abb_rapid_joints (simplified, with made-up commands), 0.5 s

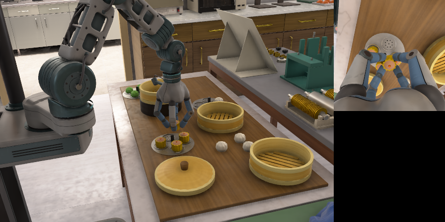R joints 60 -87 27 116 0 36 46, 457 12 798, 0 0 -100, 94 -33 1, 31, tips 0 -24 157, 25 0 157, 0 25 157, -25 0 157. Torso joints 539. Base. Camera 215 -960 1306, 20 89 -42, 97 -24 -5
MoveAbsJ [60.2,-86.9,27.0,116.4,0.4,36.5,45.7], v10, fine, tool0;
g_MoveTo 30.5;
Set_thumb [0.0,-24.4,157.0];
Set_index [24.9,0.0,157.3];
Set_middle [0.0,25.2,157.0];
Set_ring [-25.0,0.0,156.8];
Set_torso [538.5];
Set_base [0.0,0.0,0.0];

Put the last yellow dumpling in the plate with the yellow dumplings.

MoveAbsJ [57.3,-89.5,32.8,118.4,0.0,28.8,51.4], v150, fine, tool0;
g_MoveTo 16.0;
Set_thumb [0.0,-20.4,155.5];
Set_index [17.3,0.0,154.0];
Set_middle [0.0,18.6,154.4];
Set_ring [-18.3,0.0,154.2];
